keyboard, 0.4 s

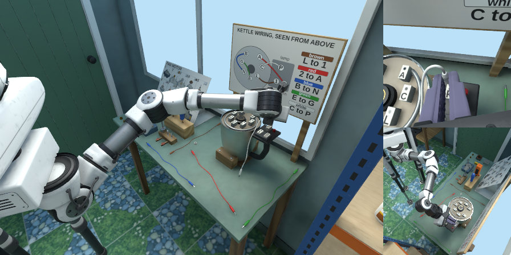R 285 460 659, 36 67 65, 88 -1 -48, 7. Base. Camera 726, -3 60 80, 100 5 0

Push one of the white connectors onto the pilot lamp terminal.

> f2 i1 x7
